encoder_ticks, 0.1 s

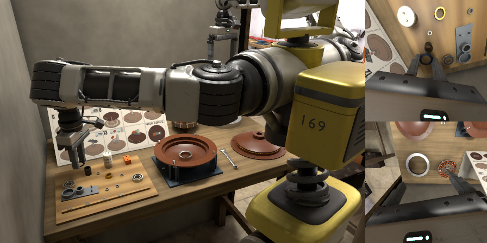R joints 127 39 -122 81 -62 88 -146, 501 -249 312, 1 0 -100, 0 100 0, 110. L joints 94 46 -122 69 -76 63 -116, 521 359 55, 0 0 -100, -70 71 0, 32. Torso joints 431. Base. Camera -274 535 542, 72 -54 -42, -61 -80 -1
3487,2491,664,2972,1343,3048,387,110,3115,2574,656,2838,1183,2769,723,32,431,0,0,2048

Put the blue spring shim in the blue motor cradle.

3487,2490,664,2972,1343,3048,387,110,3182,2597,651,2969,1152,2800,829,30,431,0,0,2048
